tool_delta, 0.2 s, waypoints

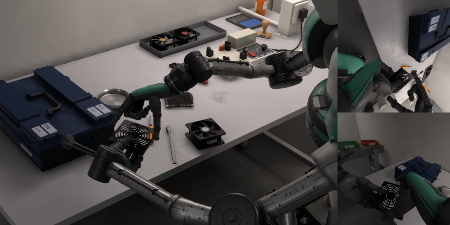R -53 781 1179, -26 85 -46, -93 -9 36, 72, tips 15 -12 123, 15 106 123, 6 44 74, -10 40 66, -22 39 60. L -68 802 1149, 38 -7 92, 21 -96 -16, 0, tips 16 -39 124, 22 -52 125, 4 -50 124, -13 -47 121, -27 -49 109. Camera 965, 2 53 85, 100 -4 0

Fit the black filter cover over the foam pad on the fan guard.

R497499506501496503499t500499500i500500500m500500500r500500499l500500500 L500500500t501485494i499508497m501502499r501502499l500500500
